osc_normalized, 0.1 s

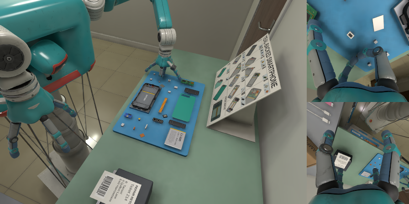R 355 -150 223, 0 0 -100, 0 100 0, 126, tips 0 -73 123, 72 0 123, 0 72 123, -72 0 123. L 304 456 19, 1 1 -100, 29 -96 -1, 2, tips 0 8 111, 92 0 112, 0 -8 111, -91 0 112. Camera 692 -221 592, -38 60 -70, 81 59 6

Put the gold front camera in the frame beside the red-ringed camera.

[0.000, 0.000, 0.000, 0.000, 0.000, 0.000, -1.00, 0.000, 0.000, 0.000, 0.000, 0.000, 0.000, 0.000, 0.000, 0.000, 0.000, 0.000, 0.000, -0.003, -0.008, 0.037, 0.000, 0.000, 0.000, 1.00, 0.000, 0.000, 0.000, -0.006, 0.000, 0.008, 0.000, 0.000, 0.000, 0.000, 0.000, 0.000]
